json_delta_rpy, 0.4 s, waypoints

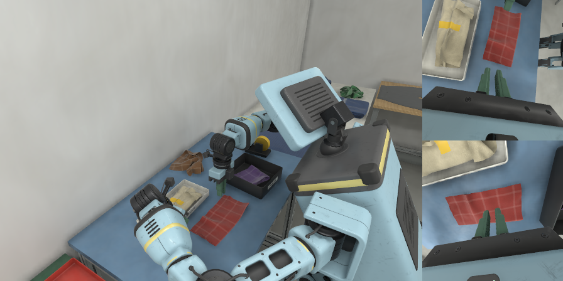R 469 106 96, -2 6 -100, 0 -100 -7, 13. L 486 327 126, -8 -57 -82, -100 2 8, 13. Base. Camera 37 838 821, 47 -72 -50, -84 -54 -1

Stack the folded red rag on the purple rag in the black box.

{"right": {"position": {"x": -6.6, "y": 21.5, "z": 1.9}, "rotation": {"roll": -2.7, "pitch": -1.1, "yaw": -2.6}}, "left": {"position": {"x": -6.5, "y": 13.1, "z": 15.0}, "rotation": {"roll": -4.7, "pitch": -4.3, "yaw": 1.3}}, "base": {"forward": -0.2, "left": -0.4, "turn_left": 0.0}}
